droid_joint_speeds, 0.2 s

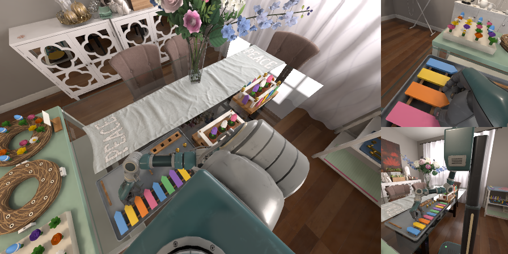R joints 12 9 -47 87 56 -73 -35, 293 136 28, -42 5 -90, 13 99 0, 22, tips 15 21 124, 16 73 126, 6 43 74, -10 40 66, -21 39 60. Torso joints 811. Base. Head -46 60. Camera 98 -50 755, 34 -36 -87, -72 -69 0

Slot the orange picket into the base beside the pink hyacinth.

[-0.01, -0.01, -0.01, -0.07, 0.01, 0.04, -0.06, 0.77, 0.000, 0.000, 0.000, 0.000, 0.000, 0.000, 0.000, 0.000, 0.000, 0.000, 0.000, 0.000, 0.000, 0.000, 0.000, 0.000, 0.000, 0.000, 0.00, 0.00, 0.00]
